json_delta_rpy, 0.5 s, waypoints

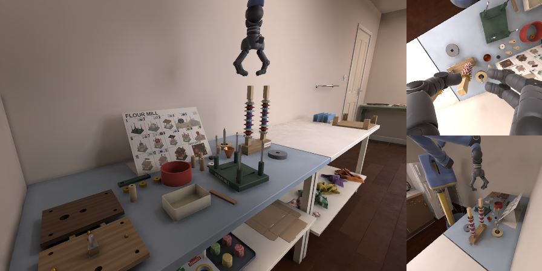R 188 -865 430, 0 0 -100, 100 -3 0, 46, tips 0 -35 158, 15 33 160, -15 33 160. Base. Camera 608 9 376, -19 -95 -25, -98 20 -1

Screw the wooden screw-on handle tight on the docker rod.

{"arm": {"position": {"x": 19.8, "y": 37.1, "z": 10.6}, "rotation": {"roll": 0.5, "pitch": -0.2, "yaw": 0.7}, "grip": 0.31, "thumb": {"thumb_x": 0.0, "thumb_y": 0.1, "thumb_z": 0.0}, "index": {"index_x": 0.0, "index_y": 0.1, "index_z": -0.1}, "middle": {"middle_x": 0.0, "middle_y": 0.3, "middle_z": 0.1}}, "base": {"forward": 0.0, "left": 0.1, "turn_left": 0.0}}
